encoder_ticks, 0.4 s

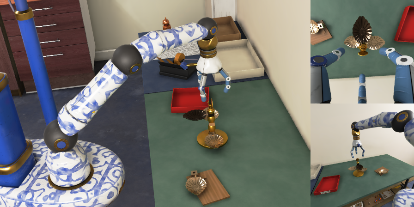R joints -28 44 31 57 158 -84 159, 486 388 228, 1 0 -100, 26 96 0, 94, tips 0 -55 147, 47 27 147, -48 28 147. Torso joints 517. Base. Camera 806 -1113 1159, -29 80 -53, 96 28 -10
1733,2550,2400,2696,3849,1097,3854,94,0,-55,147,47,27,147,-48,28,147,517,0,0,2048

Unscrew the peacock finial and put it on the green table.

1745,2571,2396,2784,3841,1196,3873,60,0,-36,147,31,18,147,-31,18,147,517,0,0,2048
